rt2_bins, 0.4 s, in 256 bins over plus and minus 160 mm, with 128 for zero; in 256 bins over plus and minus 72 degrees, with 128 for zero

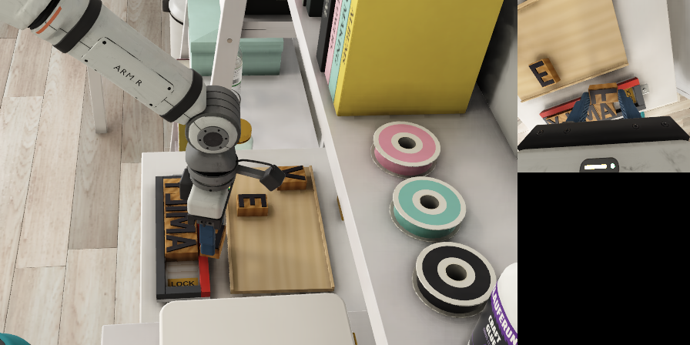R 632 27 69, 1 0 -100, -17 -98 -1, 50. Camera 654 -685 893, 4 72 -70, 100 0 6

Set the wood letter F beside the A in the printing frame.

0 112 118 127 128 129 60 163
